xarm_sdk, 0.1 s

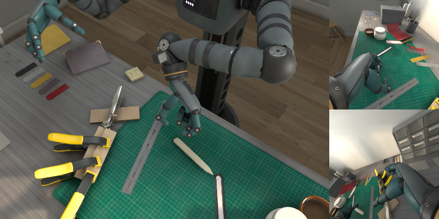R 515 -150 256, 11 91 -41, 99 -14 -5, 96, tips 15 -12 123, 21 106 124, 4 106 125, -13 107 122, -28 104 102. L 471 169 97, 65 1 -76, 15 -98 12, 23, tips 16 -21 106, 17 -73 108, 6 -44 74, -10 -40 66, -22 -39 59. Camera 803 397 721, -48 -37 -80, -61 79 0
right.set_servo_cartesian([514.7, -149.6, 255.6, -172.9, -65.8, 75.3])
right.set_gripper_position(850)
right.move_thumb(14.9, -12.0, 123.1)
right.move_index(21.1, 105.6, 124.2)
right.move_middle(3.9, 106.3, 125.3)
right.move_ring(-12.6, 106.7, 121.6)
right.move_little(-28.1, 104.3, 102.2)
left.set_servo_cartesian([470.7, 168.5, 97.2, 171.1, -40.0, 14.2])
left.set_gripper_position(203)
left.move_thumb(16.4, -20.6, 106.2)
left.move_index(16.6, -73.2, 107.6)
left.move_middle(6.0, -43.8, 74.2)
left.move_ring(-9.7, -40.1, 66.2)
left.move_little(-21.6, -39.0, 59.3)

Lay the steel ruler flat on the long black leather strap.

right.set_servo_cartesian([515.2, -151.3, 255.0, -173.0, -65.9, 75.4])
left.set_servo_cartesian([484.0, 129.6, 72.0, 176.3, -36.7, 16.0])
left.set_gripper_position(202)
left.move_thumb(16.5, -20.4, 106.2)
left.move_index(16.7, -72.9, 108.0)
left.move_middle(6.0, -43.8, 73.6)
left.move_ring(-9.7, -40.2, 66.2)
left.move_little(-21.5, -39.0, 59.1)
